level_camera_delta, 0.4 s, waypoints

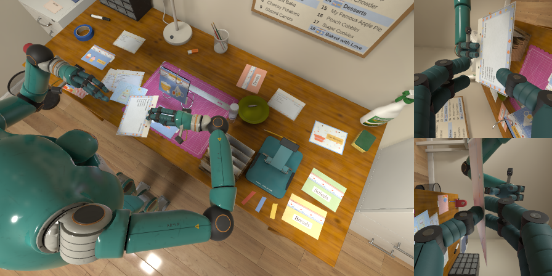R -202 634 315, -98 4 18, -4 -100 -1, 0, tips 0 -7 144, 12 6 146, -12 6 146. L -365 593 377, 84 28 -47, -29 96 6, 30, tips 0 24 146, 12 -23 147, -12 -23 147. Base. Camera 948, -1 94 35, 100 1 0

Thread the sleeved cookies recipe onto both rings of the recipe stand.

R493499505498503506501t500508496i500493497m500494497 L500500500500500500501t500500500i500500500m500500500 B500500500
